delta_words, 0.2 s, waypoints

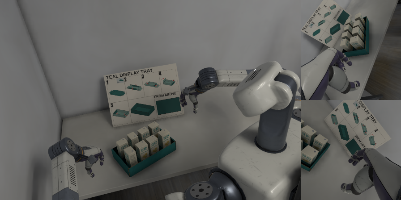R 102 771 1044, 0 100 0, -57 -1 82, 61, tips 15 9 124, 23 84 125, 6 85 125, -10 40 66, -22 39 59. L -305 815 746, 0 100 0, -43 0 -90, 30, tips 15 -15 125, 15 -78 125, 6 -44 74, -10 -40 66, -22 -39 60. Base. Camera 987, -6 56 83, 99 11 0

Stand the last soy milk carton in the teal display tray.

R right 32 up 5 away 10 tipaway 0 open 1t500499500i500500500m500501500r500500500l500500500 L down 1 tipaway 0 open 1t500500500i500500500m500500500r500500500l500500500 B499500500
